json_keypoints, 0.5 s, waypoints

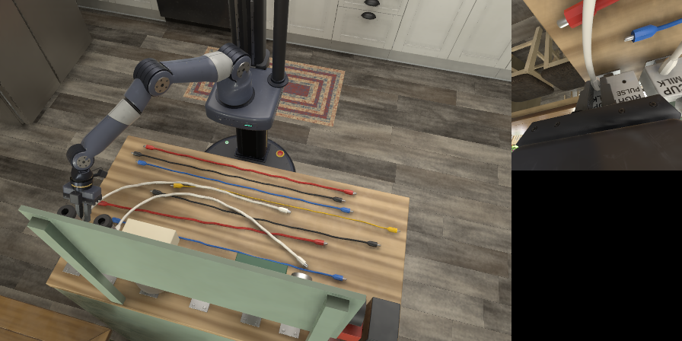R 739 -326 55, 54 0 -84, 0 100 0, 16. Base. Camera 1176 401 1288, -52 -15 -84, -26 97 -1
{"arm": {"points": [674.1, -326.7, 155.9, 739.0, -344.1, 54.9, 739.0, -308.5, 55.0]}, "base": [0.0, 0.0, 0.000]}

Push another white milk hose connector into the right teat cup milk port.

{"arm": {"points": [688.6, -326.9, 156.9, 752.9, -336.9, 55.6, 752.9, -316.9, 55.6]}, "base": [0.2, 0.0, 0.000]}
